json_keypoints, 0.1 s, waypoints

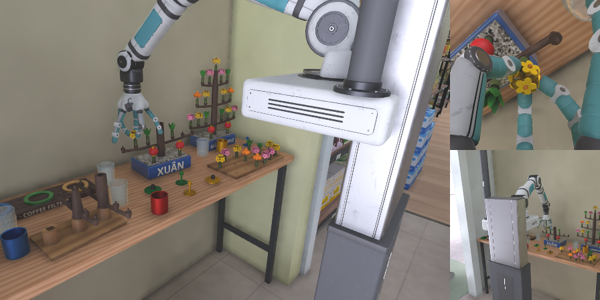R 695 101 169, 0 0 -100, 99 -14 0, 27, tips 0 -21 145, 89 -29 145, 13 18 145, -13 18 145, -89 -29 145. Base. Camera -182 727 500, 56 -75 -34, -79 -61 5
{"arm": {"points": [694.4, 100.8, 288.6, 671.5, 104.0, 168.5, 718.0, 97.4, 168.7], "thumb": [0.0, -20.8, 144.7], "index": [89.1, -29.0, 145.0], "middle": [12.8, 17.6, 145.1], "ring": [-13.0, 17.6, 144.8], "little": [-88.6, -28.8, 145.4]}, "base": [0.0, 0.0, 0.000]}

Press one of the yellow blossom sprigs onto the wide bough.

{"arm": {"points": [693.6, 99.9, 282.6, 677.3, 101.7, 162.7, 709.1, 97.1, 162.6], "thumb": [0.0, -4.8, 135.7], "index": [89.5, -29.1, 145.0], "middle": [3.8, 5.6, 138.1], "ring": [-5.0, 6.6, 137.8], "little": [-89.1, -28.8, 145.0]}, "base": [-0.3, 0.7, 0.000]}
